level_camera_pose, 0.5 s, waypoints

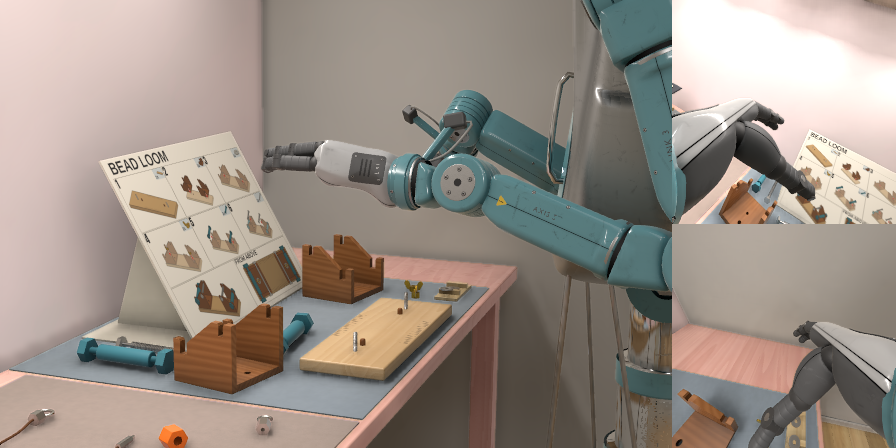R 158 318 1845, -45 85 28, 52 0 85, 96, tips 13 -36 107, 21 130 107, 4 129 109. L -26 192 1342, -44 23 87, 88 29 37, 96, tips 15 12 123, 21 -106 124, 4 -106 125. Base. Camera 471, 0 19 98, 100 0 0
R540579711455585528552500585096t500500500i500500500m500500500 L493548586456523587588529537096t500500500i500500500m500500500 B500500500

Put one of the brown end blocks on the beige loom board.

R527577706t502505505i500492507m500493507
